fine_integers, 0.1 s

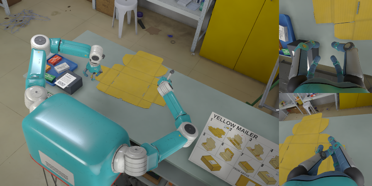R 697 -89 924, 78 37 -51, -23 -58 -78, 0, tips 0 20 113, 18 0 130, 0 23 129, -18 0 131. L 476 297 914, 6 24 -97, 73 -67 -12, 45, tips 0 29 123, 29 0 123, 0 -29 123, -29 0 123. Base. Camera -433 -501 2072, 61 31 -73, 53 -84 9
69727,-8853,92388,-21186,7565,-9018,0,0,2014,11297,1804,0,13043,0,2311,12912,-1793,0,13052,47556,29702,91422,-26919,-11631,-2312,4527,0,2930,12298,2934,0,12303,0,-2937,12311,-2947,0,12295,0,0,0

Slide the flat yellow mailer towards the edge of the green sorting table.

70951,-8388,91115,-21187,7564,-9001,0,0,2064,11256,1796,0,13043,0,2004,12835,-1737,0,13064,51684,30251,90559,-27690,-12953,-3115,4585,0,2954,12304,3011,0,12328,0,-3018,12334,-3018,0,12340,0,0,2
